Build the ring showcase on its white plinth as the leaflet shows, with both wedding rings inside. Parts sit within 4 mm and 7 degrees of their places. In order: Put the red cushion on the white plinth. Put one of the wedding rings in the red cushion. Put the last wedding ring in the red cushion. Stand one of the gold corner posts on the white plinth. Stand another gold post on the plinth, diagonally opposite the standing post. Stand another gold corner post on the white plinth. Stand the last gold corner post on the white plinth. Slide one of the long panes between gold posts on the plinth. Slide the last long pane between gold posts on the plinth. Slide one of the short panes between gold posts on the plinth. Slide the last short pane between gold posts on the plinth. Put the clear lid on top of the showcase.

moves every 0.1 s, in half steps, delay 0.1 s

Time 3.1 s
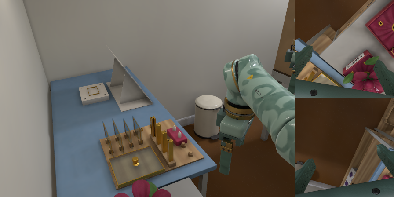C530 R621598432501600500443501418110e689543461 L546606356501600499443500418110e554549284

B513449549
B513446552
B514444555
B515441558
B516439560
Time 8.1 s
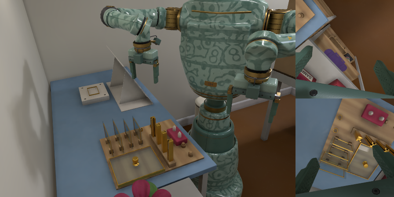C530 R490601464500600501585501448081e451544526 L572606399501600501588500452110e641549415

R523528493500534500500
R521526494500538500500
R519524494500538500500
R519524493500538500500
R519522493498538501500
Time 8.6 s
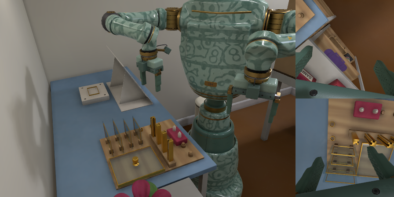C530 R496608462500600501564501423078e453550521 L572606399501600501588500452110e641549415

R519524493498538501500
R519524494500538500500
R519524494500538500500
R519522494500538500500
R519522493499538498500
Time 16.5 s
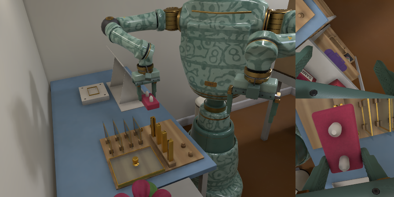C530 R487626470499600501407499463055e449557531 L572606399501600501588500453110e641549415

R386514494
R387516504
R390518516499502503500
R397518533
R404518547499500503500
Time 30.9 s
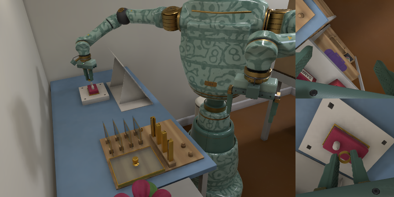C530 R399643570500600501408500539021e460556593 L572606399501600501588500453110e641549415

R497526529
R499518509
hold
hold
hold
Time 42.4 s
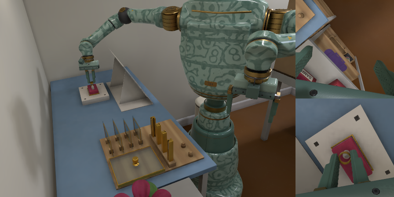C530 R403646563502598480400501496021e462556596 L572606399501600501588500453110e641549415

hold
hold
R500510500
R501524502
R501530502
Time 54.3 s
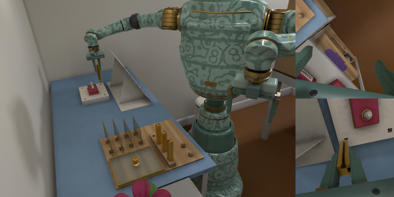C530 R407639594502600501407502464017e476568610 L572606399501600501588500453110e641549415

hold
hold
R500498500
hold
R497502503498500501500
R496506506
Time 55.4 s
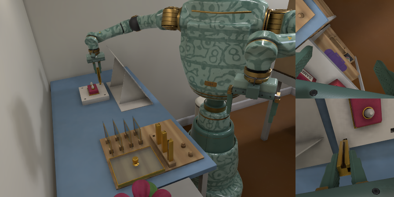C530 R407643595501600500407501464017e476570609 L572606399501600501588500452110e641549415

R500500500500500500500
hold
hold
R503498501498500501500
hold
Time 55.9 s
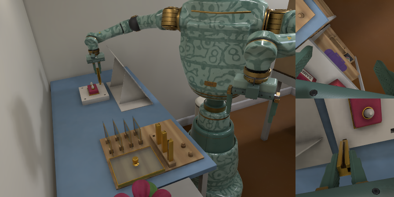C530 R406643595501600501407501464017e476570609 L571606399501600501588500453110e641549415

hold
R500490500
R500482500
R501484502
hold
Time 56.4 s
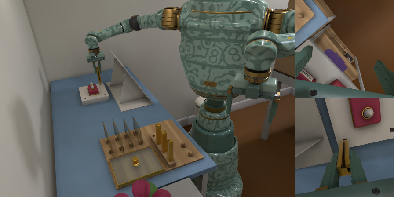C530 R407642595501600500407501464017e476569610 L571606399501600501588500452110e641549415

hold
hold
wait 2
R499504498
R499508498
R499510498
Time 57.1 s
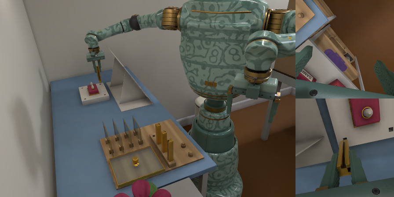C530 R407641595501600500407501464017e476569610 L572606399501600501588500452110e641549415

R500510500
R502512499
R503512501
R500510500
R500510500
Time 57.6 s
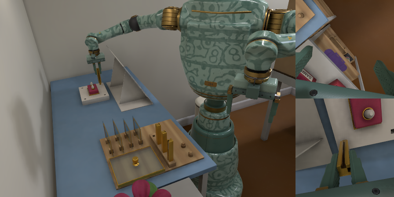C530 R407644595501600500407501464017e476570609 L572606399501600501588500452110e641549415

R502512499
R502512499
R500512500
R500508500
hold
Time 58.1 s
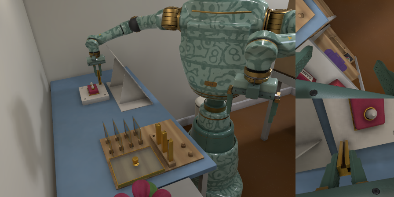C530 R407647595501600500407501464017e475571608 L572606399501600501588500452110e641549415

hold
R500500500
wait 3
R500500500500500500519
hold
hold
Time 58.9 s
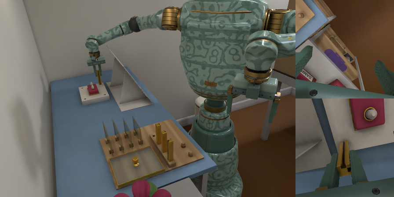C530 R406647594501600500407501464032e475571608 L572606399501600501588500453110e641549415

hold
hold
R501484502
R501464502
R502448499
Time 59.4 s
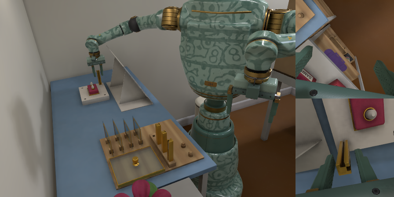C530 R406647594501600500407501464036e475571608 L572606399501600501588500453110e641549415

R502440495
R502448471e504484505
R503466438e494494496
R505484410e483502485
R507494394
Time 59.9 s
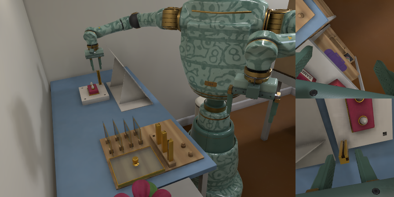C530 R407634588500600500407500464036e475566610 L572606399501600501588500453110e641549415

R508496385
R508498385
R510498384e460494458
R511498386e460496454
R518498387
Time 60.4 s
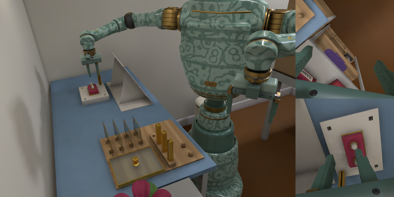C530 R409633562500600501406501465036e467565601 L572606399501600501588500452110e641549415

R527496388
R536498391
R544496394
R552496398
R555496401500498500500
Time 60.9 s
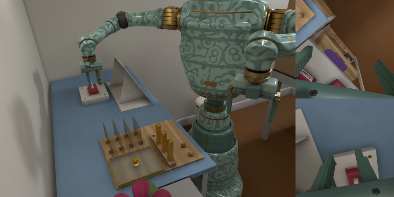C530 R415633532500600501406500465036e457560588 L572606399501600501588500452110e641549415

R560498401
R560498401
R560496401
R558496402
R558498404
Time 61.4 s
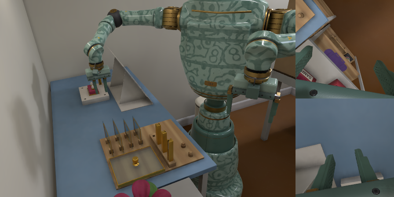C530 R432633503500600501407500464036e449554570 L572606399501600501588500453110e641549415

R558498402
R558496402
R560496401
R560496403
R561496405499498498500
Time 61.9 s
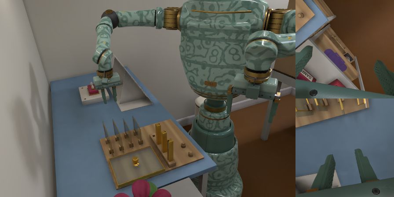C530 R448633476500600501407500464036e447552545 L572606399501600501588500452110e641549415

R567498409
R576498414500500500500
R583498422
R589496426
R592498433
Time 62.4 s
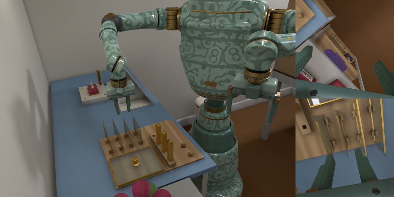C530 R467632453500600501407501463036e453552520 L572606399501600501588500452110e641549415

R595498436500498500500
R598498437
R597498440
R593498441
R584500447
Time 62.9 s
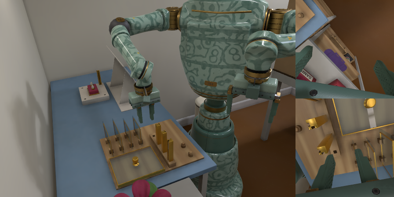C530 R492632436500600501407501463036e465554500 L572606399501600501588500453110e641549415

R562508462
R537516479
R516514491
hold
R500502500
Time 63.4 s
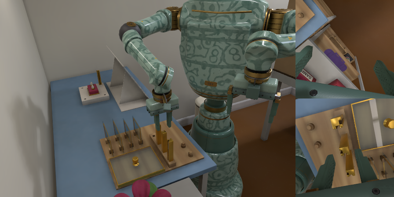C530 R506635427500600501407501463036e476557489 L572606399501600501588500452110e641549415

hold
hold
R501512502
R501530502
R501546502
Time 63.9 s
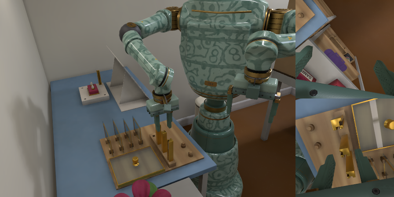C530 R506635427500600501407501463036e476558489 L572606399501600501588500452110e641549415

R498554501
R500550500
R501536502
R501518502
hold
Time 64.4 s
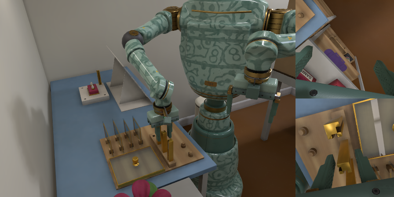C530 R506648427501600501407501462036e478565488 L572606399501600501588500453110e641549415

hold
R500498500498500501464
hold
R500500500500500500500
hold
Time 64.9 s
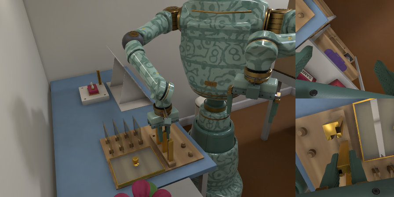C530 R506649427500600500407500463017e478566489 L572606399501600501588500453110e641549415

hold
hold
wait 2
R501480502
R501458502
R501434502
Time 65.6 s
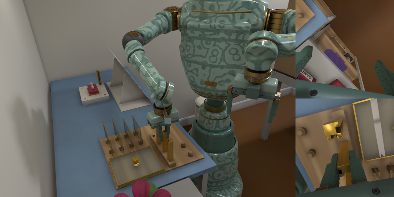C530 R506648427500600500407500462017e478565489 L572606399501600501588500452110e641549415

R501418502
R501400502
R498394505
R491406514
R480424525
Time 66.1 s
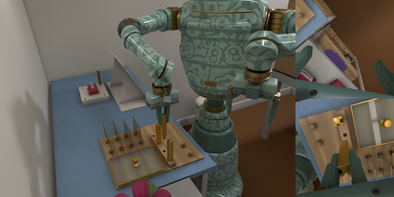C530 R506625427500600500407500463017e474551491 L572606399501600501588500452110e641549415

R466448539
R452466552
R440490565
R433504574
R429514580
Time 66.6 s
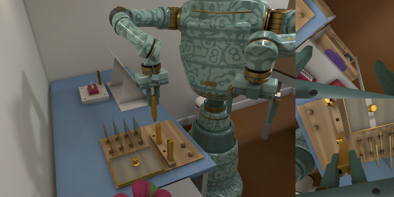C530 R496613438500600500407500463017e464543503 L572606399501600501588500452110e641549415

R425518582e450502586
R423520582500502500500e458504588
R425518582e463502592
R425516582e470508592
R426520583e475514594
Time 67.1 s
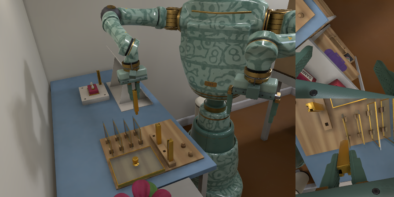C530 R476617459501600500407501463017e452544526 L572606398501600501588500453110e642549415

R425520582e481514594
R422516580
R425518582
R425518582
R424518580500502500500
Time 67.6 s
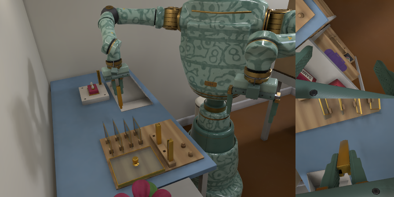C530 R455623481501600500407501463017e447548551 L572606399501600501588500452110e641549415

R423518582
R425518582
R425518582
R424518580501502502500
R424518580
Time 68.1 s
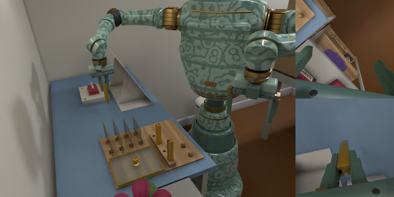C530 R435627502501600500407501464017e450554571 L572606399501600501588500452110e641549415

R423518582
R423518582
R424516580
R424518580
R422518580
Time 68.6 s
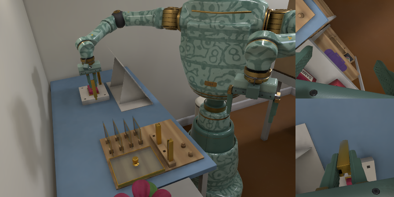C530 R415632523501600500406501465017e454558582 L572606399501600501588500452110e641549415

R422518580
R429516576
R438518566
R458522545499502503500
R478524522
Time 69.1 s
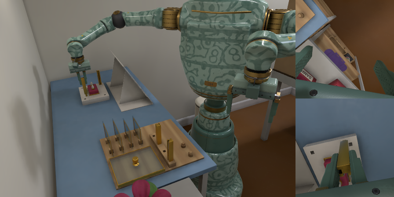C530 R397637542501600500406501465017e453558581 L572606399501600501588500452110e641549415

R492516507
hold
hold
hold
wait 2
R503502497502500499500
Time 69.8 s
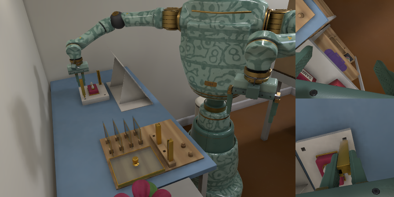C530 R393641547500600500406500465017e452559579 L572606399501600501588500452110e641549415

R504506494504498500500
R502508495
R502510499
R501510502
R501510502
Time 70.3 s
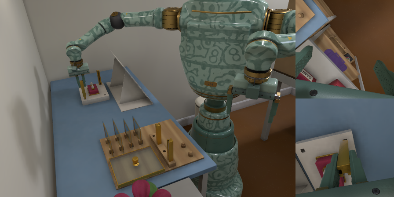C530 R393643546500600502406501465017e452559577 L572606399501600501588500452110e641549415

R500510500
R500510500
R501510502
R501510502
R501510502
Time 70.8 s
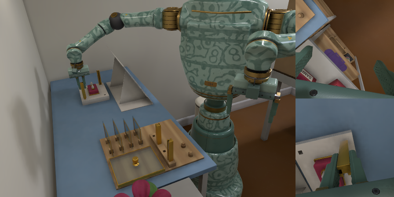C530 R393646546500600502406501465017e451559576 L572606399501600501588500452110e641549415

R501510502
hold
hold
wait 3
R503500501
hold
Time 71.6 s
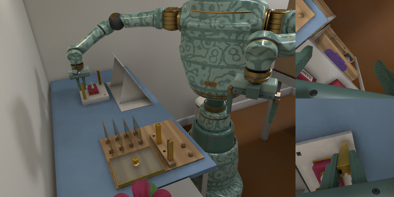C530 R393648546500600502407501465017e451560575 L572606399501600501588500453110e641549415

hold
R503500501502500499519
hold
hold
R500498500500500500500
